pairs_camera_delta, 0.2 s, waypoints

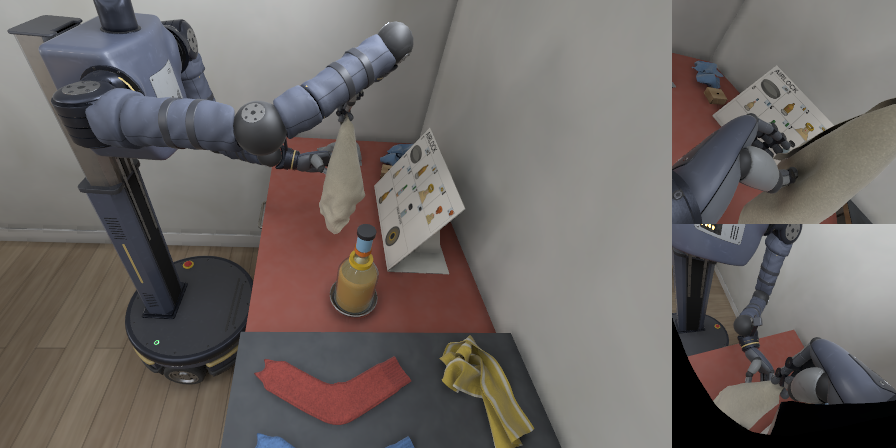R 22 -265 855, -8 72 69, -60 -58 54, 0, tips 16 55 121, 25 49 125, 5 36 119, -10 43 56, -22 42 51. L 15 -147 1020, 73 61 -31, -65 48 -59, 27, tips 15 -28 125, 21 -70 126, 4 -70 126, -12 -70 122, -27 -72 109. Base. Camera 1572, 8 -72 -69

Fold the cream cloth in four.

R: position x=+0 y=+1 z=+1 rotation rx=-0.1 ry=+0.6 rz=+0.6 thumb thumb_x=+5 thumb_y=+31 thumb_z=-22 index index_x=-8 index_y=-22 index_z=-11 middle middle_x=-2 middle_y=-10 middle_z=-8 ring ring_x=+0 ring_y=+0 ring_z=+0 little little_x=+0 little_y=+0 little_z=+0 | L: rotation rx=+0.5 ry=-0.1 rz=+0.1 grip=-11 thumb thumb_x=+1 thumb_y=-11 thumb_z=-1 index index_x=+0 index_y=+0 index_z=+0 middle middle_x=+0 middle_y=+0 middle_z=+0 ring ring_x=+0 ring_y=+0 ring_z=+0 little little_x=+0 little_y=+0 little_z=+0 | base forward=+0 left=+0 turn_left=+0.0
